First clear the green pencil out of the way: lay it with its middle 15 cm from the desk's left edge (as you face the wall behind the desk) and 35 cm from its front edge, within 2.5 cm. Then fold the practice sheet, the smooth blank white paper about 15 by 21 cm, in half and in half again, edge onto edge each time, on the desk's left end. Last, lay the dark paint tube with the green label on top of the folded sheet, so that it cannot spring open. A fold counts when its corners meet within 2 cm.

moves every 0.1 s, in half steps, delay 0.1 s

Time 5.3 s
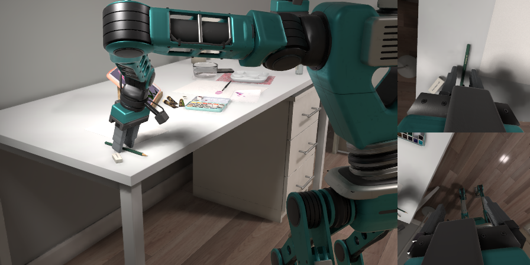C520 R565554562500600500597500522094e638509561 L452612517472594520559500581032e472526441

hold
hold
L500500500500500500496
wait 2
L500500500500500500496
hold
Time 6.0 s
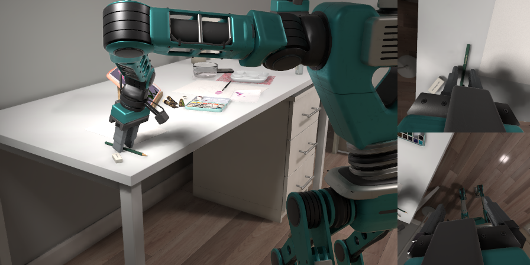C520 R565554562500600500597500522094e638509561 L452612517472594520559500581028e472526441

L500500500500500500496
hold
L500500500500500500496
hold
L500500500500500500496
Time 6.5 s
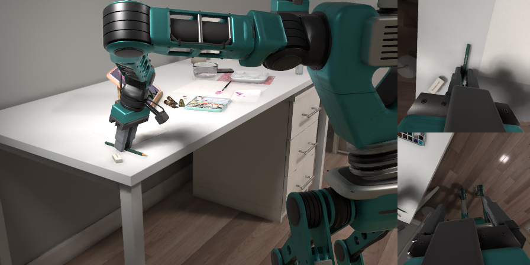C520 R565554562500600500597500522094e638509561 L452612517472594520559500581016e472526441

hold
L500500500500500500497
hold
L500500500500500500497
hold
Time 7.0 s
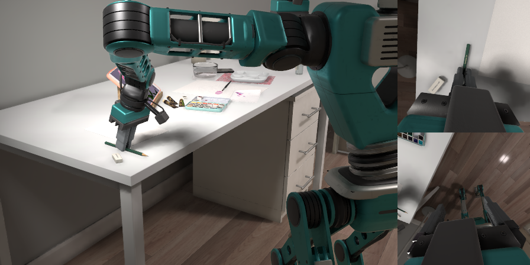C520 R565554562500600500597500522094e638509561 L452612517472594520559500581008e472526441

hold
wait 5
L498492501
L497480504
L489462510
L478446519
